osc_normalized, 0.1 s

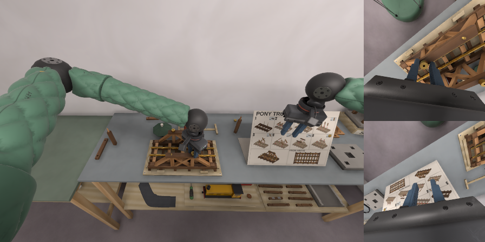R 545 -427 1163, 0 0 -100, 25 97 0, 32. L 530 -44 1028, 0 0 -100, 75 66 0, 26. Base. Head 1 43. Camera 145 -3 1597, 73 2 -69, 3 -100 0

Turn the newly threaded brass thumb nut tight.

[0.001, -0.002, -0.001, 0.000, 0.000, 0.000, 0.42, 0.005, -0.001, 0.000, 0.000, -0.003, 0.332, 0.53, 0.000, 0.000, 0.000, 0.000, 0.000]
